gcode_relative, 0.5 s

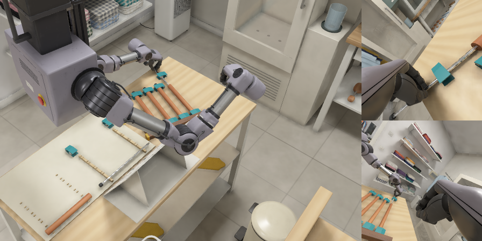R 602 -249 1143, 17 47 -87, 30 81 50, 0, tips 14 40 124, 21 50 125, 5 50 124, -12 41 60, -27 39 55. L 676 295 821, 7 14 -99, -99 16 -4, 2, tips 15 -38 124, 21 -55 125, 5 -55 125, -12 -43 56, -28 -41 51. Base. Camera -417 -1035 2231, 49 49 -73, 75 -66 5

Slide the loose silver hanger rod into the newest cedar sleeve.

T1 G91 G1 X0.0 Y0.0 Z0.0 A0.0 B0.0 C0.0 S0.1
T2 G91 G1 X-0.3 Y-3.3 Z0.3 A0.0 B0.0 C0.0 S0.0
